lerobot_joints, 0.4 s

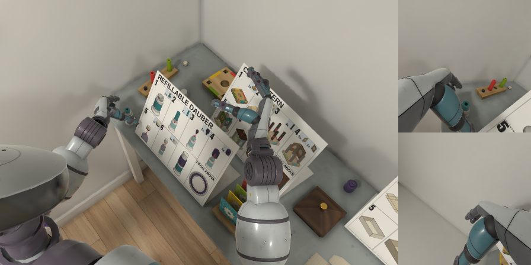R joints 26 30 -17 121 -125 22 -109, 662 -62 419, 24 97 7, 95 -25 17, 119, tips 21 -13 152, 30 130 154, 6 130 155. L joints 0 13 5 124 -14 -64 91, 580 360 86, 66 -23 -71, -33 -94 -1, 84, tips 21 13 152, 21 -129 153, 9 -54 93. Torso joints 547. Base. Camera 74 -327 1191, 44 29 -85, 55 -83 0
{"right_j1.pos": 26.1, "right_j2.pos": 30.1, "right_j3.pos": -16.6, "right_j4.pos": 120.6, "right_j5.pos": -125.4, "right_j6.pos": 22.2, "right_j7.pos": -109.3, "right_grip.pos": 100, "right_thumb_x.pos": 21.4, "right_thumb_y.pos": -13.5, "right_thumb_z.pos": 151.9, "right_index_x.pos": 29.9, "right_index_y.pos": 129.6, "right_index_z.pos": 153.6, "right_middle_x.pos": 5.8, "right_middle_y.pos": 130.2, "right_middle_z.pos": 154.5, "left_j1.pos": -0.4, "left_j2.pos": 13.1, "left_j3.pos": 4.9, "left_j4.pos": 123.9, "left_j5.pos": -14.0, "left_j6.pos": -63.8, "left_j7.pos": 91.0, "left_grip.pos": 71, "left_thumb_x.pos": 21.3, "left_thumb_y.pos": 13.1, "left_thumb_z.pos": 152.1, "left_index_x.pos": 21.3, "left_index_y.pos": -128.9, "left_index_z.pos": 153.0, "left_middle_x.pos": 8.7, "left_middle_y.pos": -54.5, "left_middle_z.pos": 92.5, "t1.pos": 546.8, "forward.pos": 0.0, "left.pos": 0.0, "turn_left.pos": 0.0}

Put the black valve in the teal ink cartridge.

{"right_j1.pos": 26.1, "right_j2.pos": 30.2, "right_j3.pos": -16.7, "right_j4.pos": 120.5, "right_j5.pos": -125.3, "right_j6.pos": 22.1, "right_j7.pos": -109.4, "right_grip.pos": 100, "right_thumb_x.pos": 21.3, "right_thumb_y.pos": -13.4, "right_thumb_z.pos": 152.0, "right_index_x.pos": 30.0, "right_index_y.pos": 129.5, "right_index_z.pos": 153.6, "right_middle_x.pos": 5.7, "right_middle_y.pos": 130.2, "right_middle_z.pos": 154.5, "left_j1.pos": 6.9, "left_j2.pos": 19.5, "left_j3.pos": 2.7, "left_j4.pos": 121.1, "left_j5.pos": -6.8, "left_j6.pos": -72.0, "left_j7.pos": 83.6, "left_grip.pos": 51, "left_thumb_x.pos": 21.5, "left_thumb_y.pos": -4.8, "left_thumb_z.pos": 153.3, "left_index_x.pos": 21.4, "left_index_y.pos": -113.2, "left_index_z.pos": 154.4, "left_middle_x.pos": 8.8, "left_middle_y.pos": -54.5, "left_middle_z.pos": 92.7, "t1.pos": 547.3, "forward.pos": 0.1, "left.pos": 0.0, "turn_left.pos": 0.0}
